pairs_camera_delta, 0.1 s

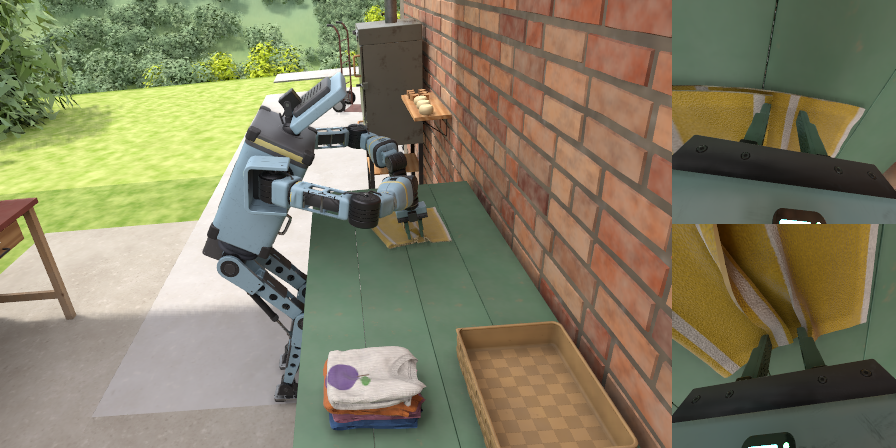R 302 40 1883, 23 87 43, 97 -21 -9, 37. L 290 -73 2108, 22 86 45, 97 -21 -8, 37. Base. Camera 1717, -9 -89 -45

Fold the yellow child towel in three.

R: position x=+23 y=-11 z=-9 rotation rx=+0.0 ry=-0.8 rz=+1.7 | L: position x=+22 y=-13 z=-3 rotation rx=-0.5 ry=-0.8 rz=+1.6 grip=-1 | base forward=+0 left=+0 turn_left=+0.0
